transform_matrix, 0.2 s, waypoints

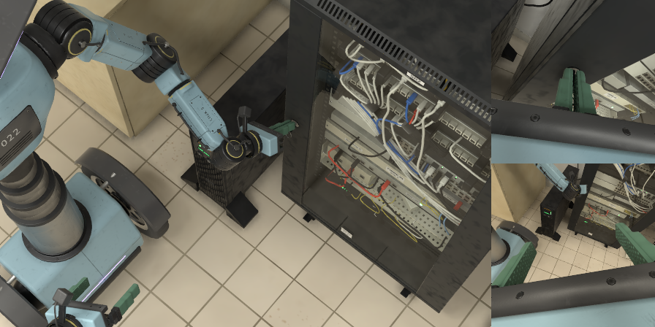R 442 -86 1010, -17 84 -51, 83 41 39, 110. L 376 562 638, 20 90 -38, 89 0 45, 4. Camera 948 -221 2543, -28 30 -91, 76 65 -2
right matrix: -0.537 0.826 -0.174 0.442 0.354 0.408 0.842 -0.086 0.766 0.390 -0.511 1.010; gripper: 0.110
left matrix: -0.408 0.891 0.198 0.376 0.429 -0.004 0.903 0.562 0.806 0.453 -0.381 0.638; gripper: 0.004

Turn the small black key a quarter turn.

left matrix: -0.268 0.954 0.132 0.378 0.422 -0.007 0.907 0.565 0.866 0.299 -0.401 0.638; gripper: 0.000
